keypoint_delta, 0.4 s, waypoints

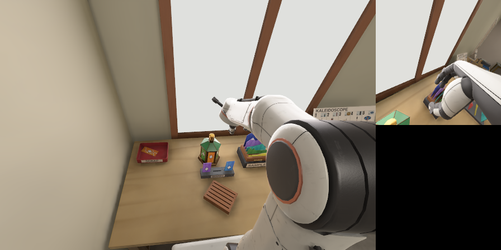R 263 541 621, 0 95 30, 84 -16 51, 60, tips 21 26 176, 33 108 178, 8 107 178, -14 58 94, -30 56 84. Base. Camera 819, 0 64 77, 100 0 0

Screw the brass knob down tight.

done
